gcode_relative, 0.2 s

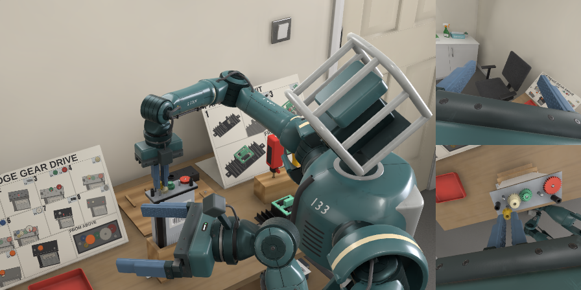R 439 -266 309, 1 0 -100, -91 -42 -1, 11. L 474 295 598, 95 -30 -11, -30 -95 7, 110. Base. Camera 430 1009 1184, -9 -85 -52, -99 11 0

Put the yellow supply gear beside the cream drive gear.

T1 G91 G1 X0.0 Y0.1 Z-2.7 A0.0 B0.0 C0.0 S0.1
